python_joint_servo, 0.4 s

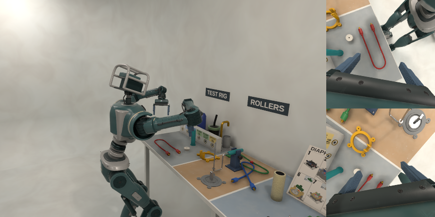R joints 114 47 -99 114 -80 95 -73, 420 -201 223, 11 -11 -99, -66 -75 1, 110. L joints 104 56 -81 109 -54 96 -66, 367 178 273, -21 -34 -92, -81 58 -3, 110. Torso joints 348. Base. Camera -394 -1356 718, 44 87 -23, 89 -45 1
right.servo_j([1.991, 0.822, -1.723, 1.987, -1.397, 1.661, -1.280])
right.gripper.move(0.110)
left.servo_j([1.818, 0.973, -1.415, 1.899, -0.941, 1.681, -1.148])
left.gripper.move(0.110)
torso.move(0.348)
base.move(0.000, 0.000, 0.000)

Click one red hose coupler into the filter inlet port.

right.servo_j([1.992, 0.821, -1.722, 1.986, -1.396, 1.662, -1.281])
left.servo_j([1.878, 0.969, -1.520, 1.889, -0.974, 1.660, -1.175])
